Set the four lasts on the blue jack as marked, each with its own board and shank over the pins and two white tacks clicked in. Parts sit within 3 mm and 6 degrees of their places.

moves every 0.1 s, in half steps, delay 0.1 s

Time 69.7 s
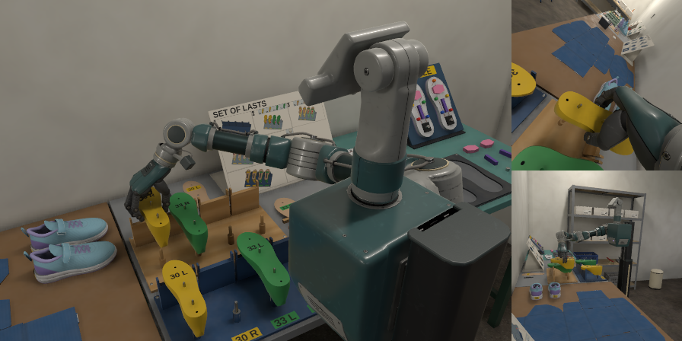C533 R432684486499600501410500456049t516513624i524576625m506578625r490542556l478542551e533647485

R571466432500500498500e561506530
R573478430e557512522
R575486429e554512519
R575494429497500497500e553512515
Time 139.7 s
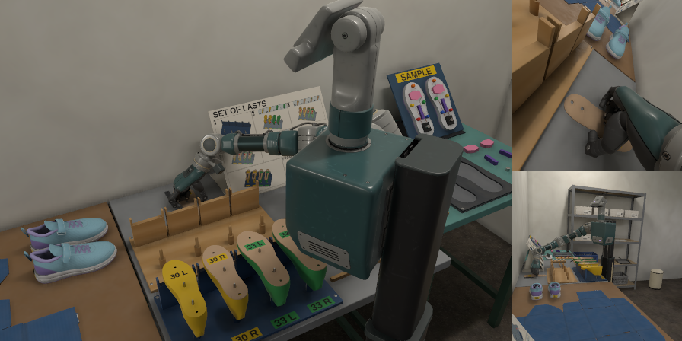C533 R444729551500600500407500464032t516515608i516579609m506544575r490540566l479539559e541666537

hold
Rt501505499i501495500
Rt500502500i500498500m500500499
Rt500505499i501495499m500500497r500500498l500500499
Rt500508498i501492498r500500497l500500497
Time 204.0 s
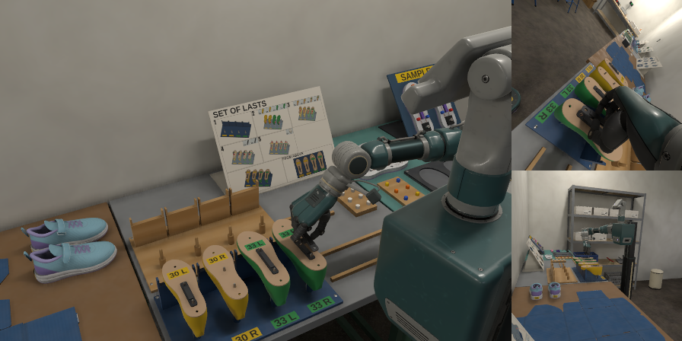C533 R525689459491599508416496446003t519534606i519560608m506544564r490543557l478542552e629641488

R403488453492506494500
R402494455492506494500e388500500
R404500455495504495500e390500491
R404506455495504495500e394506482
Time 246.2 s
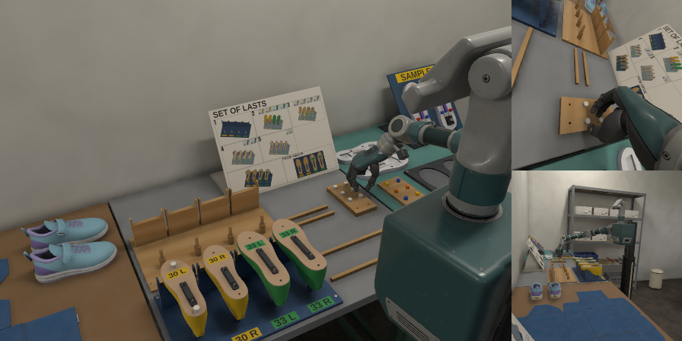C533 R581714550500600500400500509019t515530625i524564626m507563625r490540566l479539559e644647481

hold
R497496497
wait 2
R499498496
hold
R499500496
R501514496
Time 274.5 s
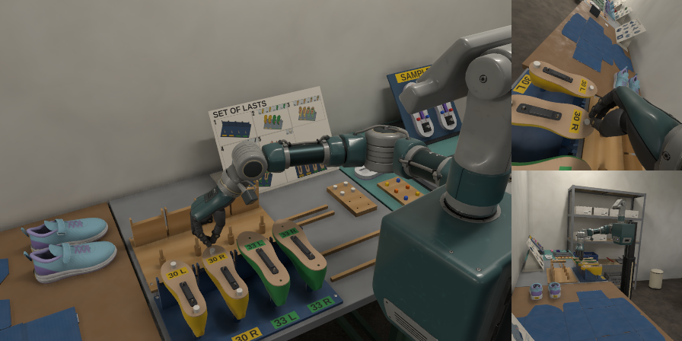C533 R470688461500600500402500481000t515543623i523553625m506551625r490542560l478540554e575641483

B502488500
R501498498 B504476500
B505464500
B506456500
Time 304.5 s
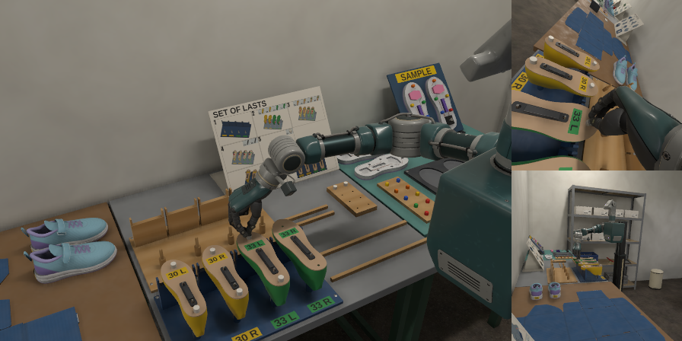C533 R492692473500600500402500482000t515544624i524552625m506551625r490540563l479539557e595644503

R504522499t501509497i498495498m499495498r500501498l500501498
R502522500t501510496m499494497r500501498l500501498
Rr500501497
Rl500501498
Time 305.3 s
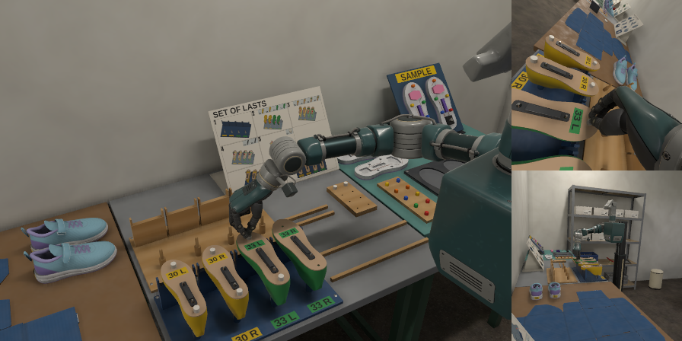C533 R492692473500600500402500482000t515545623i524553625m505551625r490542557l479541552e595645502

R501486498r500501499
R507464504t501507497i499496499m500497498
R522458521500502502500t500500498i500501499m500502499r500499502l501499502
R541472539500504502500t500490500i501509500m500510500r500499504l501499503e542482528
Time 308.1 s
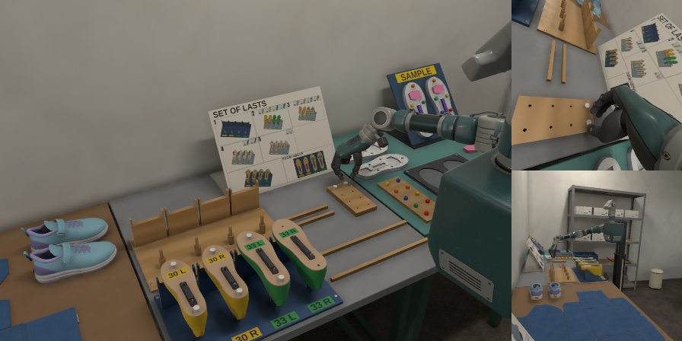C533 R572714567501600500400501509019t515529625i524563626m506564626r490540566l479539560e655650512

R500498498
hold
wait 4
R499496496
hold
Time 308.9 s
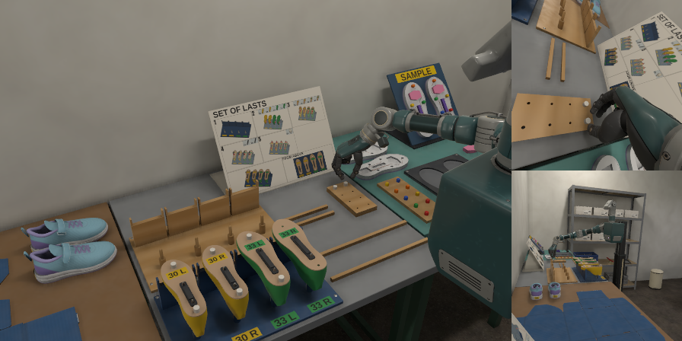C533 R572714567501600500400501510019t515529625i524563626m506564626r490540566l479539560e655650512

R499498496
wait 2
R499510496
R499526496500500502500
R500532498
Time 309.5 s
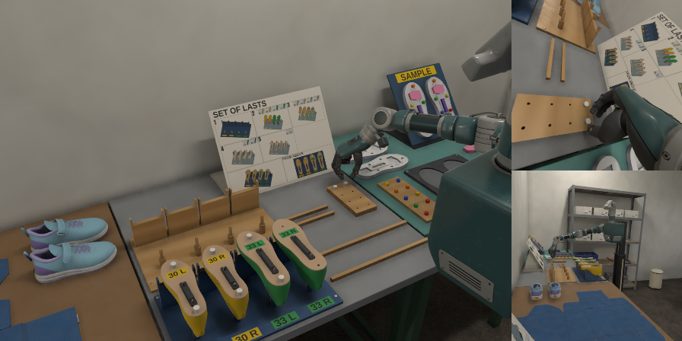C533 R572715567501600500400501510019t515529625i524563626m506564626r490540566l479539560e655651512

R500528498
R499518496500500500500
R499508496
hold
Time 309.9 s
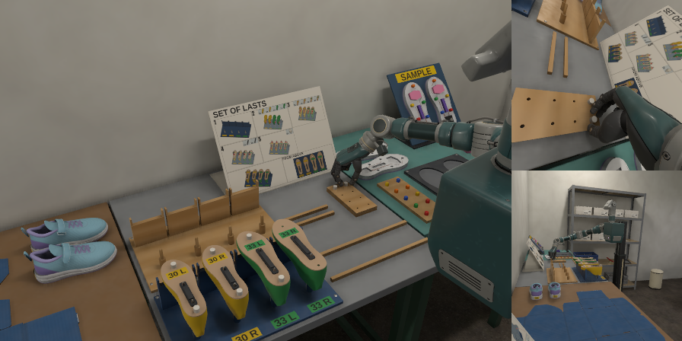C533 R572721567500600500400500510020t515529625i524563626m506564626r490540566l479539560e653654511

hold
Rt500505500i500495500m500495500
Rt500506500i500494500m500494500
Rt500507500i500494500m500494500
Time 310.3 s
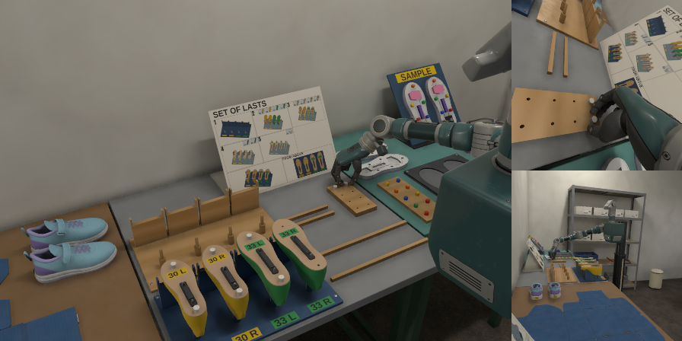C533 R572721567500600500400500510016t515530625i524561626m506561626r490540566l479539560e653654511

Rt500508499i500494499m500494499
Rt500508499i500494499m500494499
Rt500503499i500497500m500499499
Rt500508497i499498499m500498498r500500499
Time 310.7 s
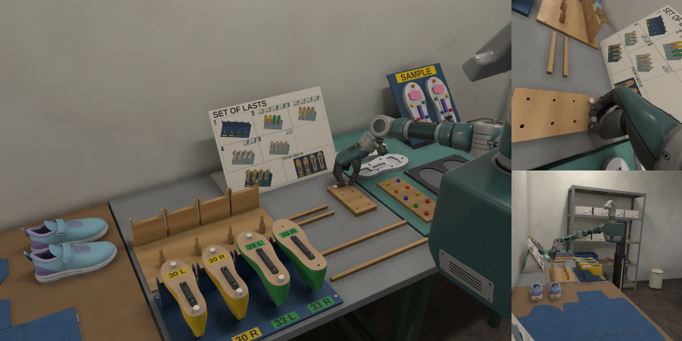C533 R572721567500600500400500510007t515534626i525555626m506556626r490540566l479539560e653654511

Rt501512496i498497498m500496498r500500497l500500498
Rt501515496i498495498m500494498l501500497
Rt501513496r500500497
Ri499494498m499494497r500500497l501501497
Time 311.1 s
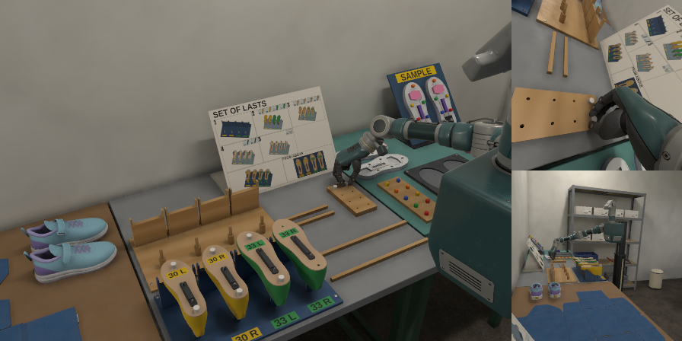C533 R572721567500600500400500510005t515536625i524556626m507556626r490540563l479539557e653654511

Rr500500497
Rr500500497l500500498
R501498496r500501497l500500498
R501486496
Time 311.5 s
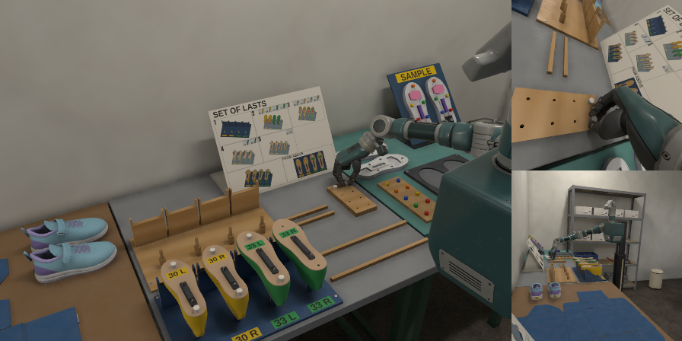C533 R572721567500600500400500510005t515536625i524555625m506556625r490540560l479540554e653654511

R498472492r500501497l500501498
R495456481
R488450462500498500500e522474505
R480450437500494500500r500501499l500501499
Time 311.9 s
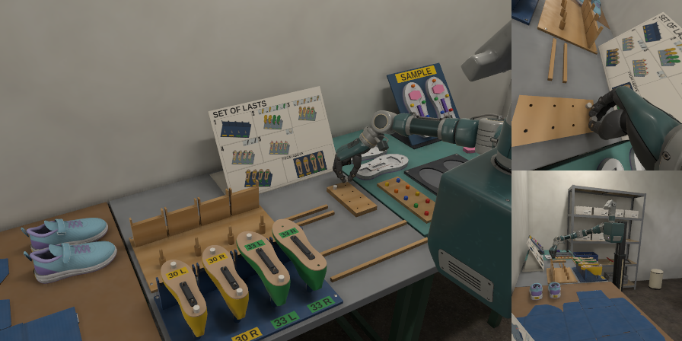C533 R571714565500600500400500510005t515536625i524555625m506556625r490541557l478541552e655652511

R473452418500494500500
R472458406498494500500
R469462405498492500500
R469468405500492500500
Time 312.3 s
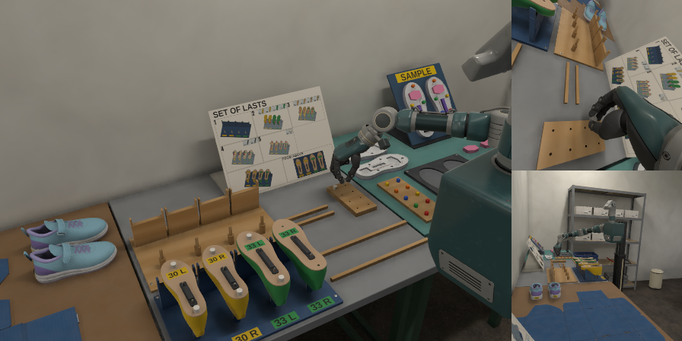C533 R566705547500600500400500505005t515536625i524555625m506556625r490542556l478542551e662647511

R469468403500492500500
R469470403498492500500e501484504
R469472403498492500500e495486505
R469474403498494500500
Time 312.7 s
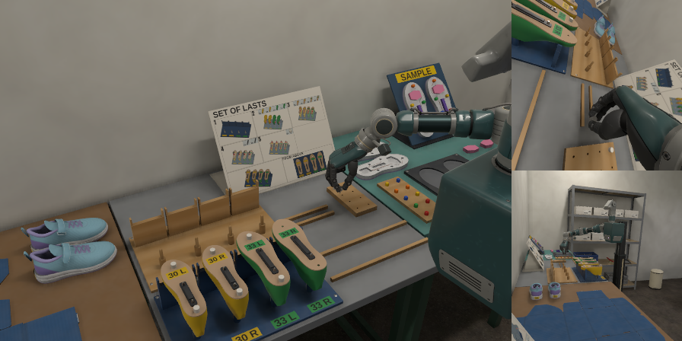C533 R559698526499600500400499499005t515536625i524555625m506556625r490542556l478542551e664644511

R468476401498494500500
R468476401500492500500
R468478401500492500500
R468478401498492500500
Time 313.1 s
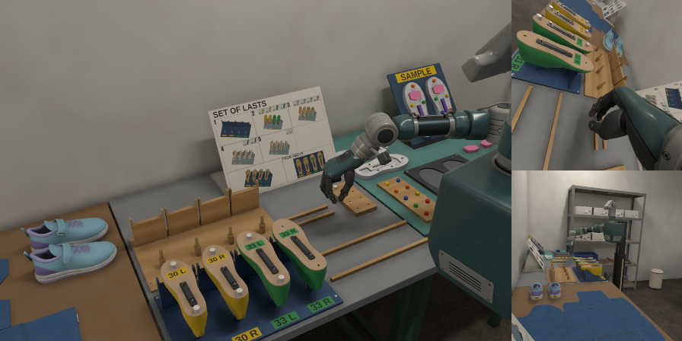C533 R553693505499600500400499494004t515536625i524555625m506556625r490542556l478542551e660644512

R468480401498492500500
R468482401500492500500
R468484399500492500500
R468484399500492500500
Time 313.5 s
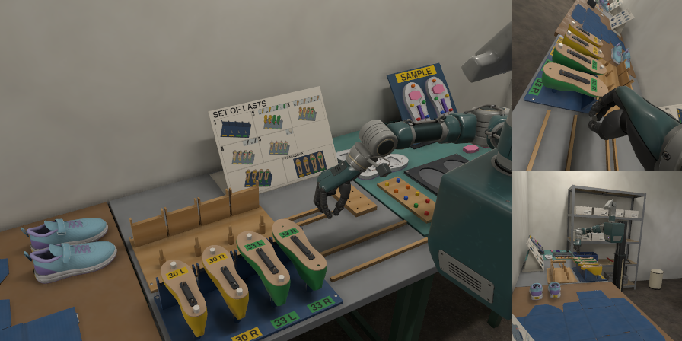C533 R546689484499600499401499488004t515536625i524555625m506556625r490542556l478542551e650645514

R468488399500492500500e430506501
R468492399500492500500e423506497
R470496400500492500500
R472502406499494502500
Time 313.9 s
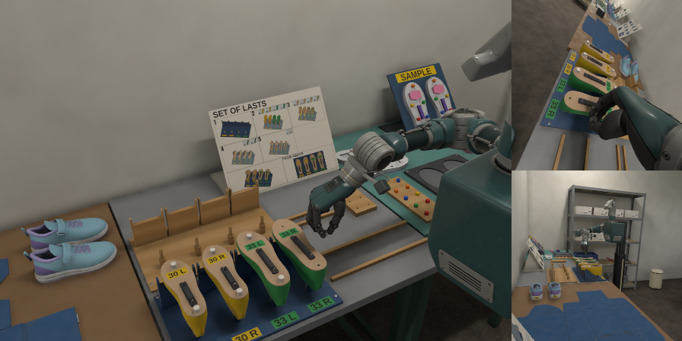C533 R539686462499600499402499482004t515536625i524555625m506556625r490542556l478542551e634647514

R475510420499494502500
R484520446500496500500i498493497r499501499
R491522473
R497514488
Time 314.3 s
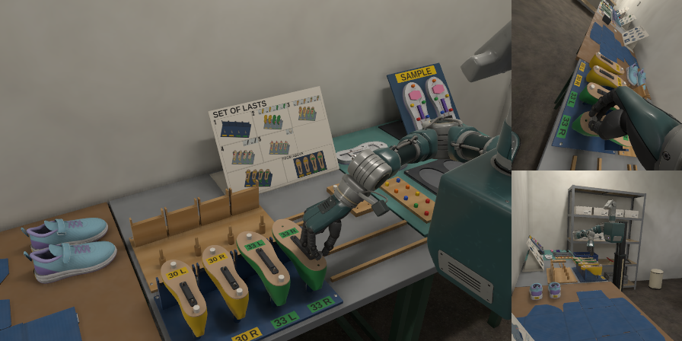C533 R534689448498600498402498479004t515536625i524555625m506556625r490543556l478542551e620651511

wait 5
R500500498
hold
hold
R500502498
R500504498
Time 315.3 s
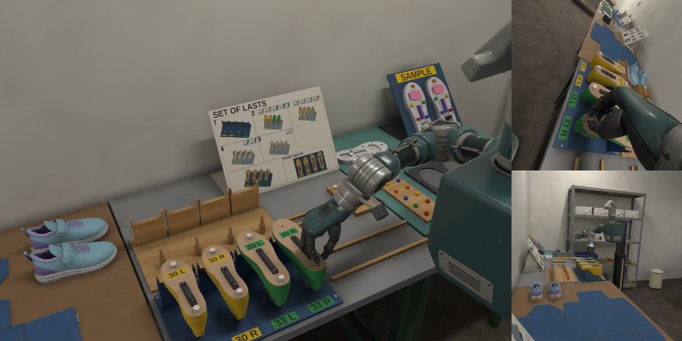C533 R534690447498600498402498479004t515536625i524555625m506556625r490543556l478542551e619653510

R498506499502498500500
R498506499
R500504498500500500500
R499504496
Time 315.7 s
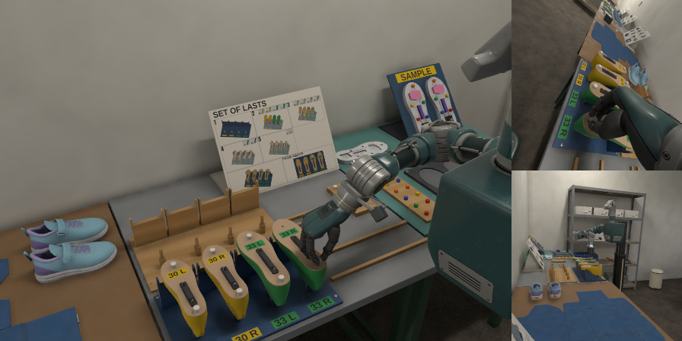C533 R534692448498600499402498478004t515536625i524555625m506556625r490543556l478542551e619653510

R499506496
R500508498
R500510498t500511497
R501510498
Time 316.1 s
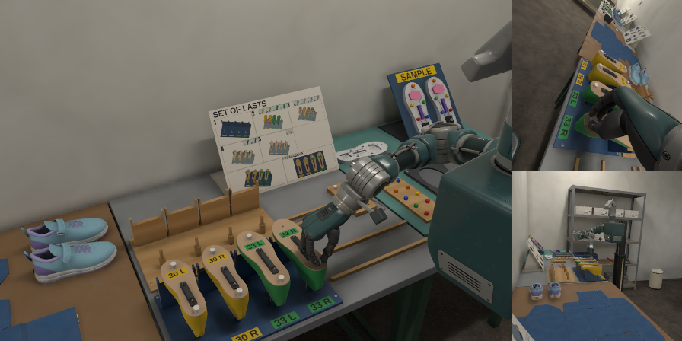C533 R534693448498600499402498478004t515536625i524555625m506556625r490543556l478542551e620654510

R501510496
hold
R500500498
hold
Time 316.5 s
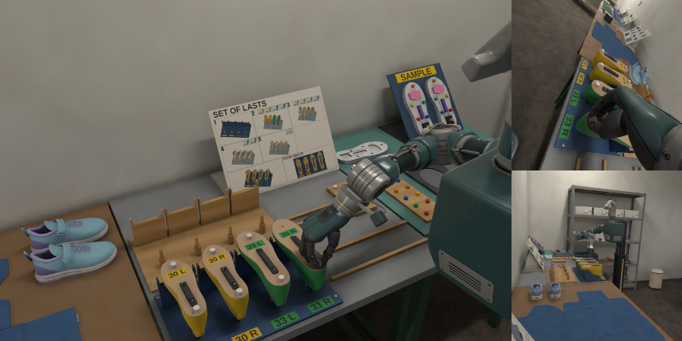C533 R534694448498600499402498478005t515536625i524555625m506555625r490543556l478542551e620655510

hold
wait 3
Rt500510496i499495498m500496498
Rt500504499i499498500m500498500
Rt500499500i500501500m500501500
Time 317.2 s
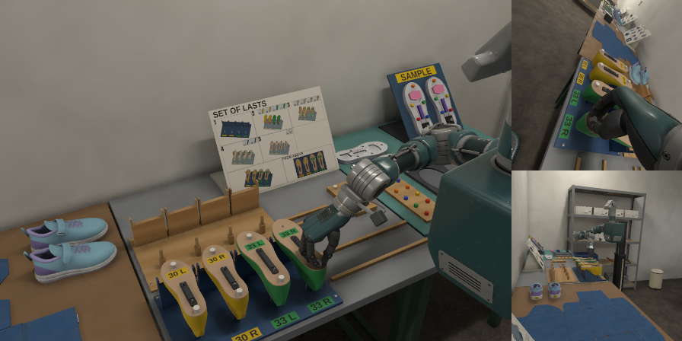C533 R534694448498600499402498478005t515536625i524555625m506556625r490543556l478542551e620655510

Rt500499500
Rt500498500i500501499m500502499
Rt500498500i500502500m500502500
Rt500496500i500504500m500504500
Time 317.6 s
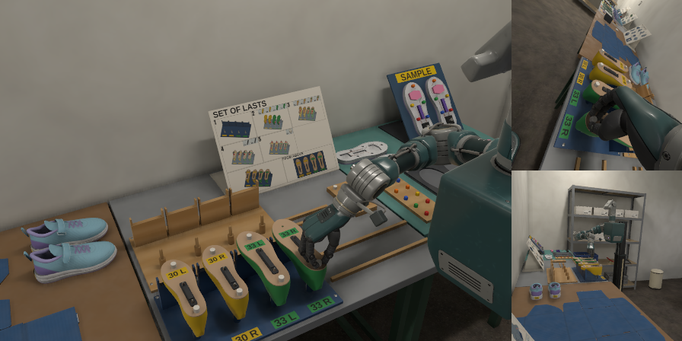C533 R534694448498600499402498478009t515534625i524557625m506557625r490543556l478542551e620655510

Rt500495500i500504500
Ri500502500
Rt500499500i500501500m500501500r500499502l500499501
R499498496t500502500r500498506l501498505
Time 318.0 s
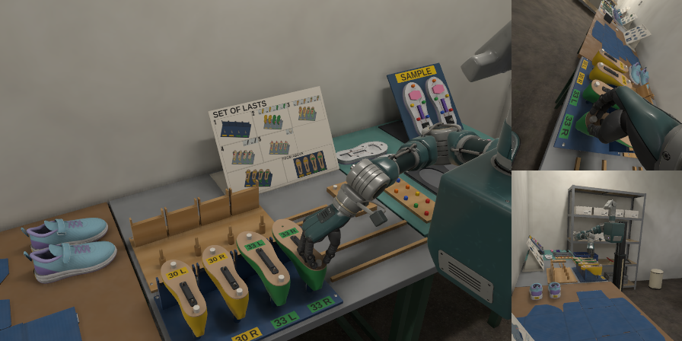C533 R534694448498600499402498478017t515529625i524561625m506561625r490543556l478542551e620655510

R493484496502500500500r500500505l500499503
R489468497503500497500r500499503l501499505
R491472496i500501500m501501500r500500502l501499504
R495488497r500500502
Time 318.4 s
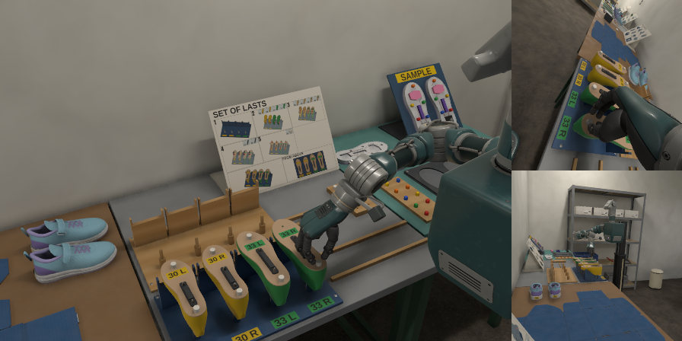C533 R533690448499600500402499478015t515531625i524561625m506561625r490541561l478540556e617653510

Rr500500502l500500502
Rt500503499i500499500m500499500r500499504l500500501
Rt500506499i500496500m500496500
Rt500506500m500496500
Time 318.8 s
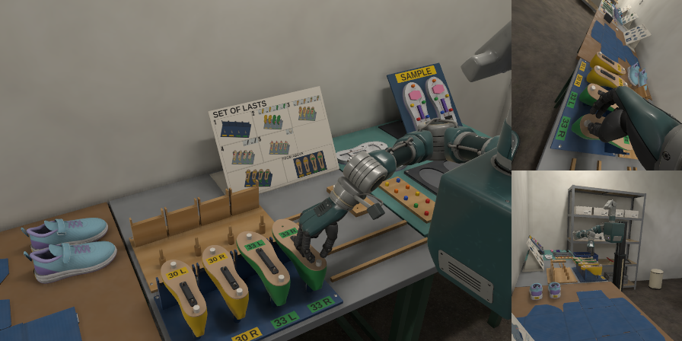C533 R532689448499600500402499478014t515533624i524561625m507561625r490540565l478539559e617652510

R500502498i500496500m500495500
Rt500503500i500496500m500495500
R500500498t500505500i500496500m500495500
Rt500505500i500495500m500495500
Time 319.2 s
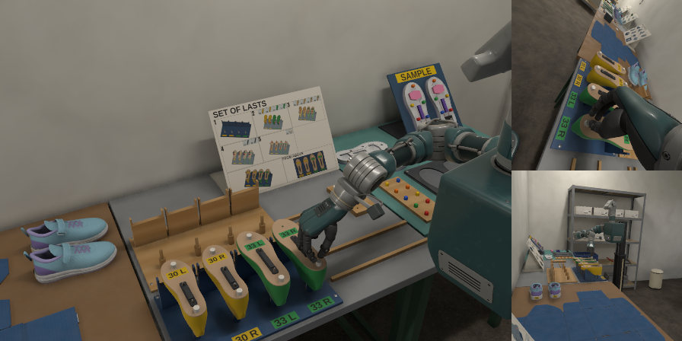C533 R532690448499600500402499478003t515538624i524556625m507555625r490540566l478539559e617652510

Rt500504500i500495500m500496500
Rt500503499i499499500m500499500
R499502496t501508497i499497499m499496498r500500498l501500499
Rt501510497r500500497l501500497
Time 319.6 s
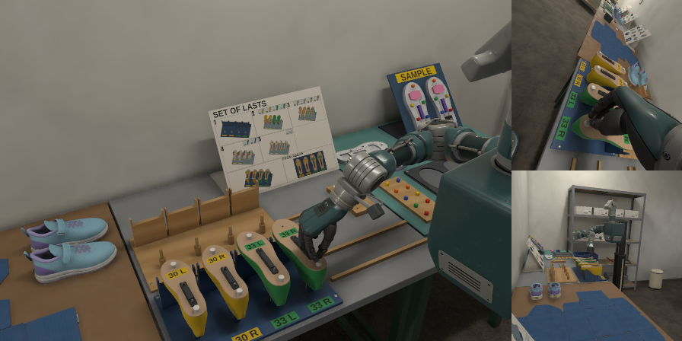C533 R532690448499600500402499478000t515542624i524552625m507552626r490540566l478539559e617652510

R500506498t500505499i500498499m500497499r500500497
R500508498r500500497l500500497
R500512498r500501497l500501498
R500514500
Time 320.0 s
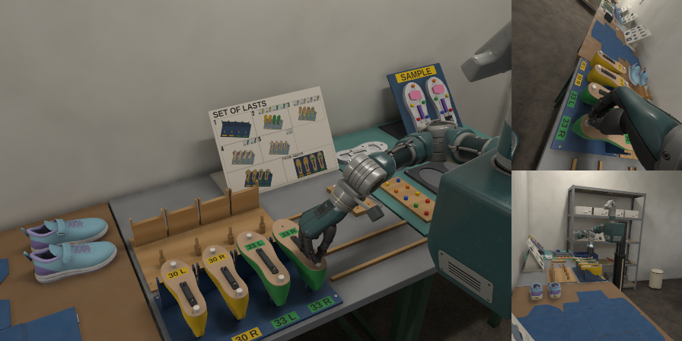C533 R532691448499600500402499478000t515543624i524552625m507552626r490540562l479539556e617653510

R502516501r500501499
R501522504t501509497i499496499m499495498r500501499l500500499
R499522504t501511496i498495498m499494497r500501498l500501498
R499522504r500501497
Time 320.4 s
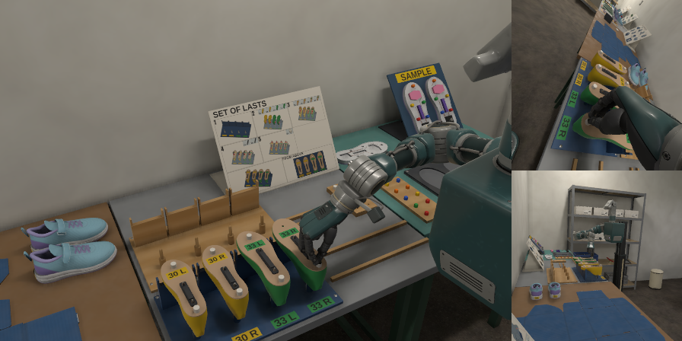C533 R533692448499600499402499478000t517545624i524553626m506551626r490541560l478540554e618653510

Rl500501498
Rr500501497l500501498
Rt498507497
R499518504i499493498
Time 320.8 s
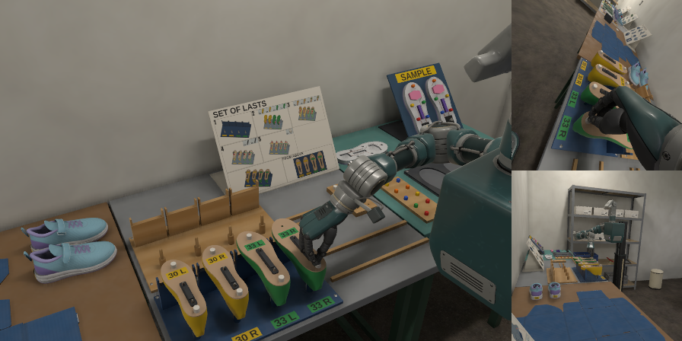C533 R533692448499600499402499478000t518547623i524555626m506550625r490542557l478542552e618654510

R499498502t498506497i499494498
R500472500
R503460512t499502498i499498499m500499499r500500501l501499501
R513466534502502500500t498492499i500505500m500507500r500497503l501498503
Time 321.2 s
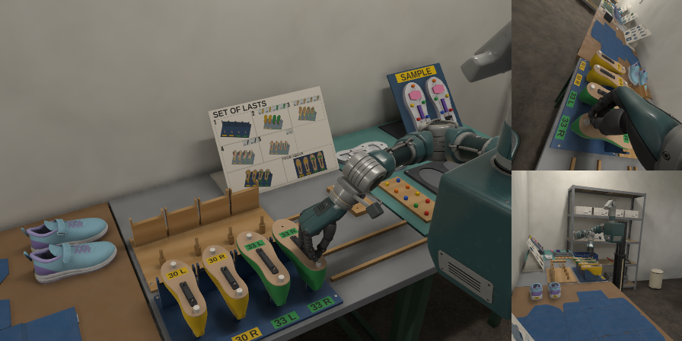C533 R532688449500600500402499478000t516546623i524553625m506550625r490543556l478542551e617652510

R520484563500506500500t498484500i501512501m500514501r500498505l500499505
R524500585500508500500t498484501m500514501r500499508l500499504
R524510595500508500500i500507500m500508501r500500506
R524516595500508500500t500496501r500500504l500500502e577488509
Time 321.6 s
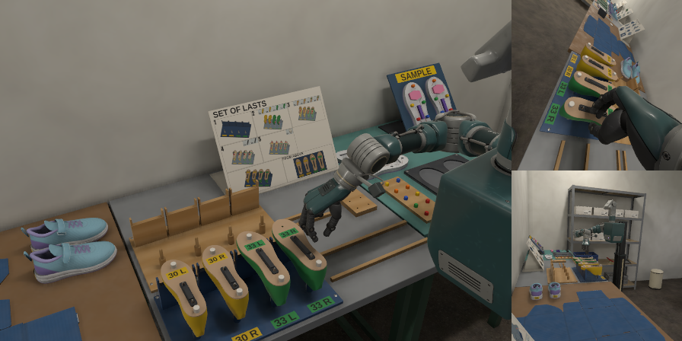C533 R537686464500600500402500483018t514531623i525564626m506563625r490540563l478540556e628648513

R524520595500508500500l500500502
R526520594502508500500i499500500
R526522594502508500500t500501500i499499500
R524524595500508500500l500500501
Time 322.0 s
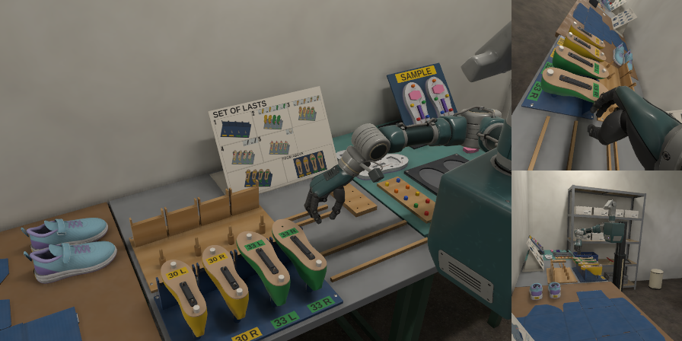C533 R543691486500600500401500488021t514528624i524565626m506564626r490540566l478540558e644646514

R524526595500508500500
R524526595502508500500l501499501
R526526592502508500500
R526526592502508500500
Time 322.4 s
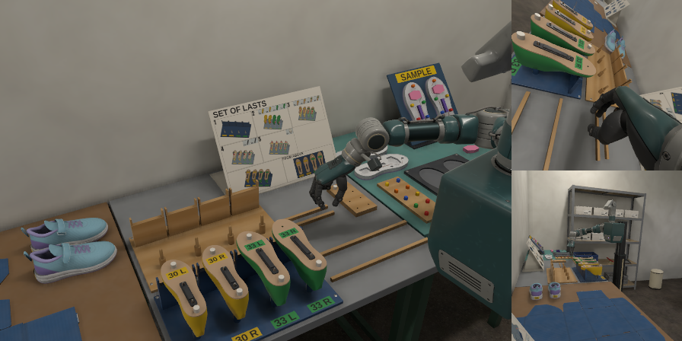C533 R548696507500600500400500494020t514529624i524564626m506564626r490540566l479539559e654646513

R526528592502508500500e515500496
R524528593500508500500e510500498
R524528593500508500500e502502500
R524528593502508500500
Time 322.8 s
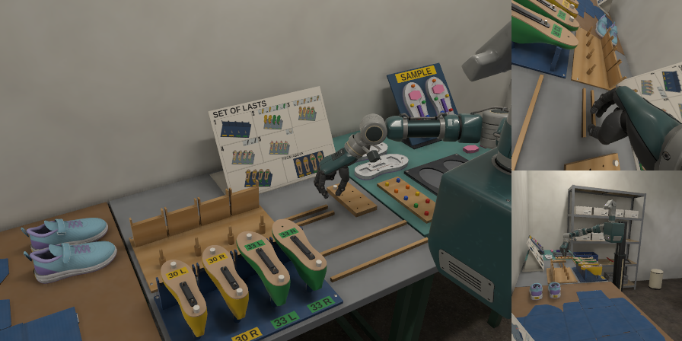C533 R554703528500600500400500500020t514529624i524564626m506564626r490540566l479539559e657647512

R526528592502508500500
R525530591500508500500
R525528589502508500500
R521526581502506500500
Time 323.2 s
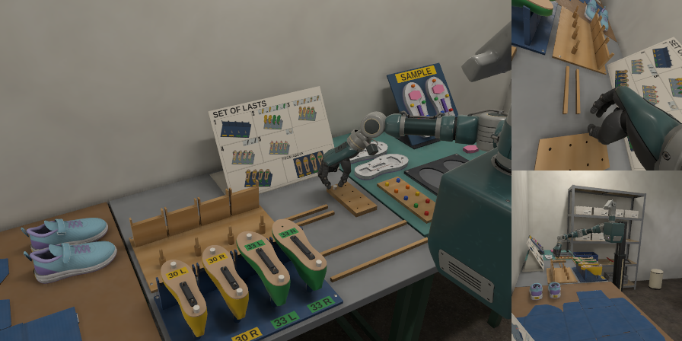C533 R559710549501600500400501506020t514529624i524564626m506564626r490540566l479539559e656649512

R516520564502504500500
R511514543502504500500
R507506521
hold
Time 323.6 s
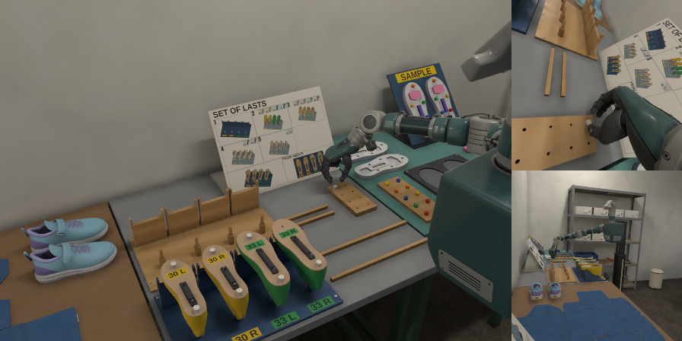C533 R563714562501600500400501510020t514529624i524564626m506564626r490540566l479539559e650651512

hold
hold
hold
R500514498500500502500
R499530496499500502500
